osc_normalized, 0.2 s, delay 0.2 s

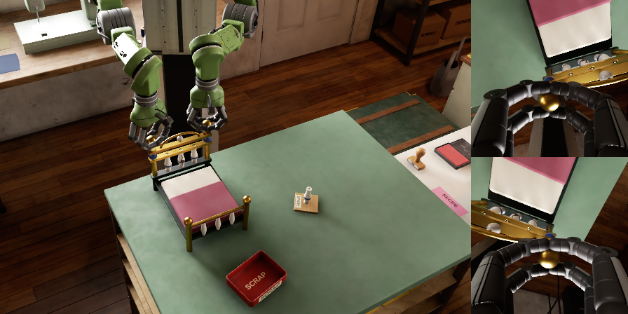R 448 -62 186, 0 0 -100, 74 -68 0, 0, tips 19 -6 130, 18 7 129, -18 4 130, -18 -8 129. L 377 93 185, 0 0 -100, 12 -99 0, 0, tips 18 6 130, 18 -5 130, -18 -6 130, -18 6 130. Base. Camera 1485 97 1117, -72 5 -69, 4 100 3

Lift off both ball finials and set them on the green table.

[0.077, 0.002, 0.038, 0.000, 0.002, -0.166, 1.00, 0.000, 0.000, 0.000, 0.000, 0.000, 0.000, 0.000, 0.000, 0.000, 0.000, 0.000, 0.000, -0.035, 0.107, 0.040, -0.001, 0.007, -0.530, 1.00, 0.000, 0.000, 0.000, 0.000, 0.000, 0.000, 0.000, 0.000, 0.000, 0.000, 0.000, 0.000, 0.000, 0.000, 0.000]
